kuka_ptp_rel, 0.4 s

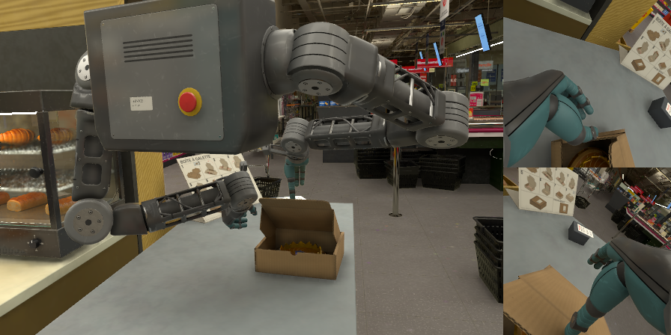R joints 62 42 -91 124 17 -68 75, 461 -37 1060, 16 6 -99, 93 32 17, 96, tips 15 -12 123, 21 106 124, 4 106 126, -12 106 122. L joints -17 6 -47 116 -60 -86 167, 381 75 996, 87 -17 -46, 3 -92 39, 21, tips 15 -29 124, 21 -65 125, 4 -65 125, -12 -65 122. Torso joints 526. Base. Camera -685 -467 1344, 88 44 -17, 44 -90 -4

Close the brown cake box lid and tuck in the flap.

R: PTP_REL {A1 -0.04, A2 -0.02, A3 -0.03, A4 -0.08, A5 -0.07, A6 0.06, A7 0.01}
L: PTP_REL {A1 -5.44, A2 11.32, A3 2.91, A4 6.46, A5 2.43, A6 9.74, A7 -7.03}
L: GRIP(21.0)
